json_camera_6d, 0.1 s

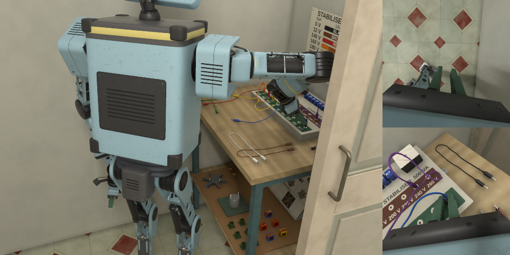R 491 -25 1565, 62 73 29, -20 50 -84, 10. L -390 367 1742, -23 87 44, -14 -48 87, 20. Base. Camera 1682, -2 -86 -52
{"right": {"position": [0.491, -0.025, 1.565], "rotation": [0.759, -0.465, -0.456, -0.196, 0.505, -0.841], "gripper": 0.010}, "left": {"position": [-0.390, 0.367, 1.742], "rotation": [-0.962, -0.141, -0.233, -0.141, -0.477, 0.868], "gripper": 0.020}, "base": [0.000, 0.000, 0.000]}

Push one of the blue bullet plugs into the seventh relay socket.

{"right": {"position": [0.492, -0.015, 1.572], "rotation": [0.763, -0.462, -0.453, -0.194, 0.505, -0.841], "gripper": 0.000}, "left": {"position": [-0.390, 0.367, 1.743], "rotation": [-0.962, -0.142, -0.234, -0.141, -0.476, 0.868], "gripper": 0.020}, "base": [0.000, 0.000, 0.000]}
